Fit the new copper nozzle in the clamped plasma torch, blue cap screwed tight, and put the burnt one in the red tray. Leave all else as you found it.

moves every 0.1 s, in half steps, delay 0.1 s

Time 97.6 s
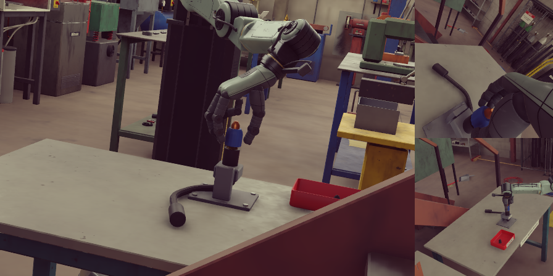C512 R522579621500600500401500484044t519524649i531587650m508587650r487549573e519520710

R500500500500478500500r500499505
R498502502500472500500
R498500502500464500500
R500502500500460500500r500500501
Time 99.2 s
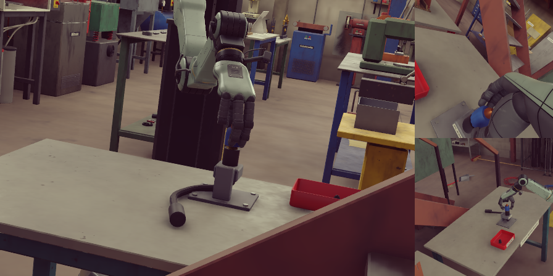C512 R522579621499600500525500403043t519525649i531587650m508587650r487548580e496562724

R498500498502422498500
R498500498502422498500
R500500500502428498500
R500498500502438498500
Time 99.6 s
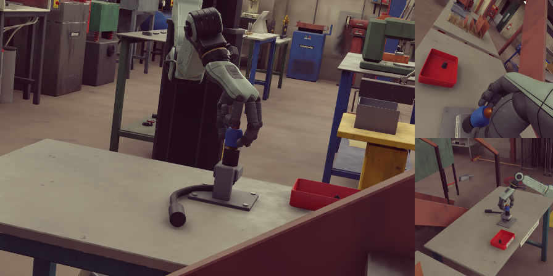C512 R522579621499600499575500434043t519525649i531587650m508587650r487548580e489554717

R500498500502444498500
R500498502500450500500t500504500i500496500m500496500
R500500500500458500500t500505500i500495500m500494500
R498500500500464500500t500505500i500495500m500494500
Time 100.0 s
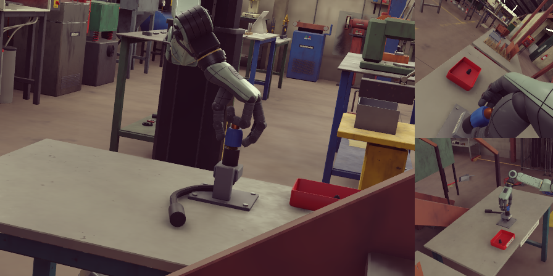C512 R522579621500600500596500472041t519526649i531586650m508586650r487548580e487539709

R498498500500470500500t500500499i500495500m500494500
R500498500500478500500t500501500i500499500m500499500
R500498500500492500500t501516496i499493498m499493497r500500498
R500498500500510500500t503531491i498486496m499487494r500500496
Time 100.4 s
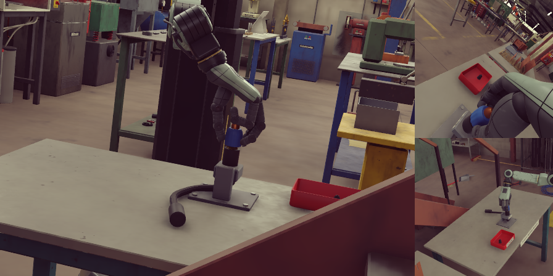C512 R522579621500600500600500495033t520529648i531581650m508580650r487548580e487524703

R500500500500524500500t504538486i498482494m499482492
R500498500500532500500t503532489i498485495m500485494r500500496
R502498500500536500500t503533488i498484495m500484493r500500497
R502498500500540500500t503529490i498486496m500486494r500500497
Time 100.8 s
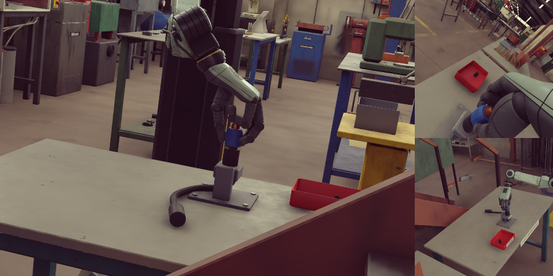C512 R522579621500600500598500481027t519533648i531579649m508579649r487548575e486534707

R502498500500548500500t502522493i498490497m499490496r500501497
R502498500500558500500r500501497
R502500500500566500500t503523493r500501497
R502500500498572500500t503522493r500501497
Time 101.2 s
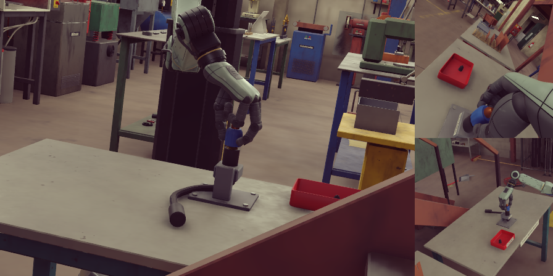C512 R522579621500600501585501447028t519532648i531579649m508579649r487549571e488549714

R502498500498578500500
R502498500500580500500
R502498500500580500500t503526492i498488497m500488496r500502499
R502498500500580502500t503527491m500488495
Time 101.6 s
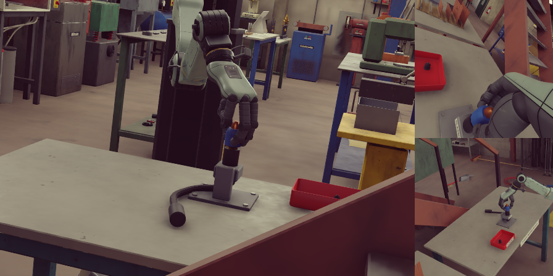C512 R522579621501600501543500410028t519532648i531580649m507579649r487550568e493560722

R502498500500582502500
R502500498500582502500
R502498498500582502500t504526492
R500498498500582504500
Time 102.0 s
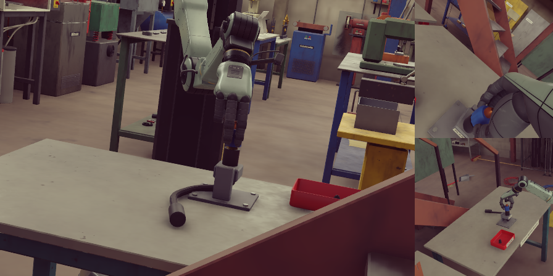C512 R522580621501600500483501402028t519532648i531579650m508579649r487552568e502562725

R500498498500582504500
R500498500500576502500t503525493i498489497m500490497
R500498498500568502500t503524493m500490496
R500498498500560502500
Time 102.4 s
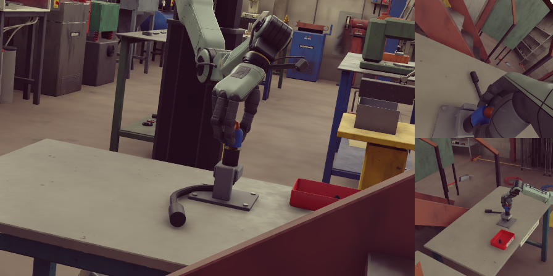C512 R522580621501600500430501429028t519532648i531579650m508579649r487552568e511552721

R500498500500550502500t504523493i499490497m500490496
R500498498502544502500
R500498498502540500500t503519495i499492498m500492497
R500498500500534500500t501507498i499497499m500497499
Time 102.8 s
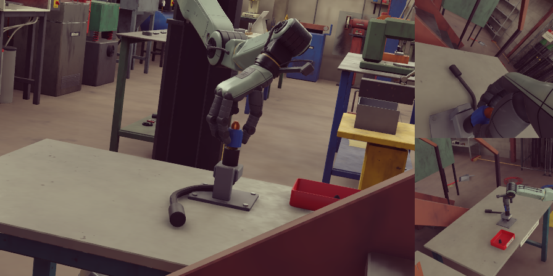C512 R522580621500600500408500462028t518532648i531579649m508579649r487552568e517538715

R500498498500528500500t500499500i499500500m499500500
R500498500500522500500i500501500m500501500
Rt501500500i500501500
Rt501500500i500501500m501501500
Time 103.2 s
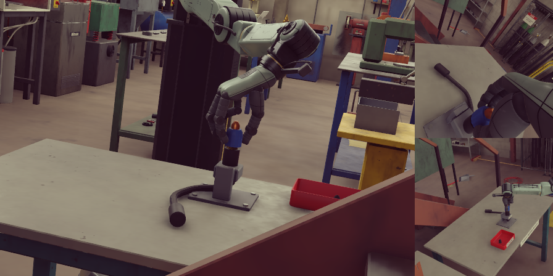C512 R522580621500600500401500483031t517530648i530580650m507581650r487552568e519522710

Rt501498500i500503500m500502500
R498500500t501495500i500506500m500506500r500499503
Rt501495500i500506500m500506500r500497507
Rt501497500i500503500m500504500r500497508
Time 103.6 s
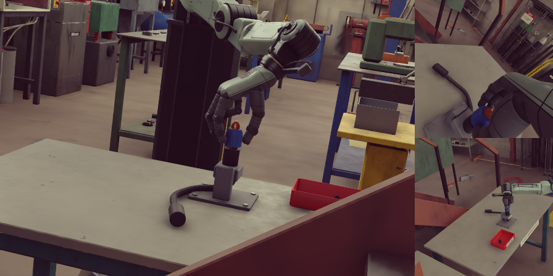C512 R522579621500600500401500484039t518527648i531585650m508585650r487551569e519521710

R500500500500494500500r500498507
R500500500500484500500r500499505
R500500500500478500500t500500501
R500500500500470500500r500500502
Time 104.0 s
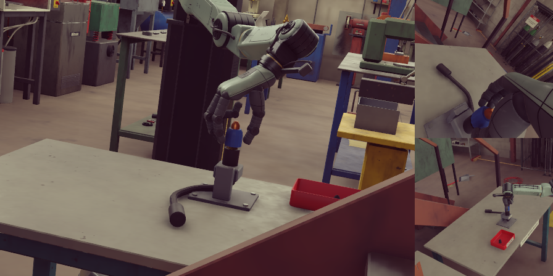C512 R522579621500600500403500476043t519525648i531587650m508588650r487548578e518527711

R500500502500464500500
R500502502500460500500
R500500500500456500500
R498500500500446500500
